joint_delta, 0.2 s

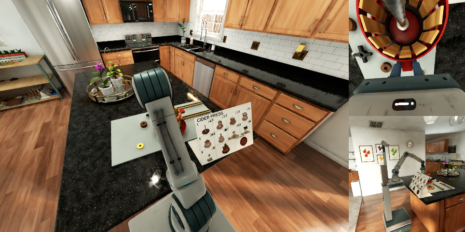R joints -3 32 -17 93 6 56 84, 588 -107 165, -2 -7 -100, -99 16 1, 28. Torso joints 613. Base. Head -31 41. Camera -3 107 718, 65 -39 -66, -51 -86 0

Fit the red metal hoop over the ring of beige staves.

R496503497504495493505472
